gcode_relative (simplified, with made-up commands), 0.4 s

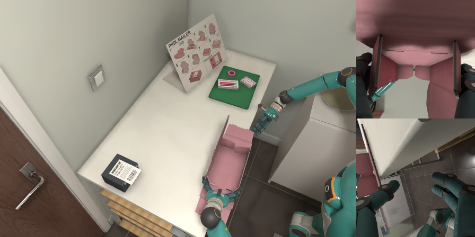R 476 -336 759, 34 77 -53, -22 -49 -85, 53, tips 0 -36 146, 12 35 147, -12 34 147. L 524 74 830, 5 -82 -57, 100 6 0, 126, tips 0 81 143, 12 -75 145, -12 -77 144. Base. Camera 488 572 1880, 28 -55 -78, -89 -45 0

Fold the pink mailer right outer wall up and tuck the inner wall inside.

T1 G91 G1 X3.8 Y33.4 Z-0.7 A0.0 B0.0 C0.0 S35.2
T1 M100 (thumb) 0.0 9.6 -3.1
T1 M100 (index) 0.0 -7.3 -2.1
T1 M100 (middle) 0.0 -6.6 -2.0
T2 G91 G1 X0.0 Y0.0 Z0.0 A0.0 B0.0 C0.0 S125.9
T2 M100 (index) 0.0 0.8 0.1
T2 M100 (middle) 0.0 0.3 -0.5
